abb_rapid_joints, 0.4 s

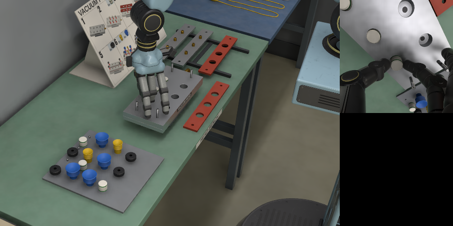R joints 9 48 27 113 -39 29 -88, 636 137 83, -2 3 -100, -69 72 3, 23, tips 0 -24 175, 30 94 176, 0 22 178, -30 95 176. Torso joints 661. Base. Camera 105 1472 1144, 25 -75 -62, -93 -35 5
MoveAbsJ [8.8,48.1,26.6,113.2,-39.3,28.6,-88.3], vmax, fine, tool0;
g_MoveTo 22.6;
Set_thumb [0.0,-23.6,175.5];
Set_index [30.3,94.5,176.2];
Set_middle [0.0,22.3,178.1];
Set_ring [-30.3,95.0,176.1];
Set_torso [661.4];
Set_base [0.0,0.0,0.0];

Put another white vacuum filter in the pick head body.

g_MoveTo 32.1;
Set_thumb [0.0,-30.2,175.5];
Set_index [30.3,104.5,171.2];
Set_middle [0.0,27.3,177.8];
Set_ring [-30.3,105.0,171.1];
Set_base [-0.1,0.0,0.0];
